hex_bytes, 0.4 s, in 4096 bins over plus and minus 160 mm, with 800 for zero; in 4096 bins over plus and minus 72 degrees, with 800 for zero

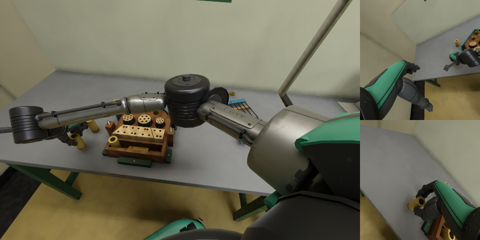R -345 430 289, -5 100 0, -24 -1 97, 23, tips 15 29 124, 24 67 125, 6 67 125, -10 43 56, -22 42 51. L -465 109 90, 0 100 0, 32 0 -95, 96, tips 15 12 123, 21 -106 124, 4 -106 125, -13 -107 122, -28 -104 102. Base. Head -28 43. Camera 506, 3 74 67, 100 -4 0

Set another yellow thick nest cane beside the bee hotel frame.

7FD802810800800800EAD7FA7EE805800800800800800800800800800800800800800800800800800800000800800800800800800800800800800800800800800800800800800800800
